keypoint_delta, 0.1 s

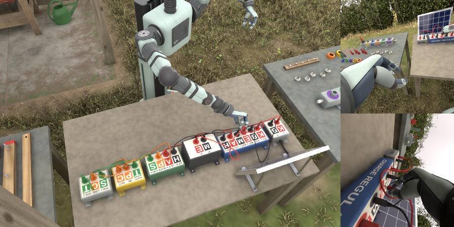R 381 1148 732, 34 64 -69, 93 -15 32, 2, tips 13 28 105, 13 48 106, 5 38 53, -9 36 46. L 466 985 1353, -32 84 -44, -82 0 58, 14, tips 13 -21 105, 12 -58 105, 6 -37 63, -8 -34 56. Base. Camera 1238, 0 81 58, 100 0 0

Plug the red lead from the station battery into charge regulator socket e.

R500500500505499502496500499t500512497i502489496m500500500r500500500 L500500500497500502504500497t500500500i500500500m500500499r500500500 B500500500
